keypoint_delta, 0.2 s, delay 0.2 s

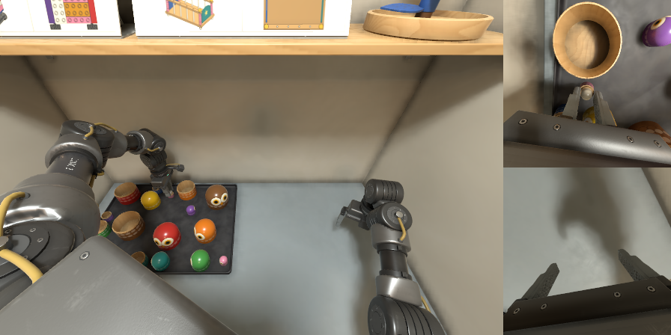R 371 635 355, 0 100 0, 88 0 -48, 110. L -381 696 585, 0 100 0, -3 0 -100, 25. Base. Head 29 43. Camera 738, 0 68 73, 100 0 0

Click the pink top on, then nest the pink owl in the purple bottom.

R500500500 L526445472500500491501500509 B500500500
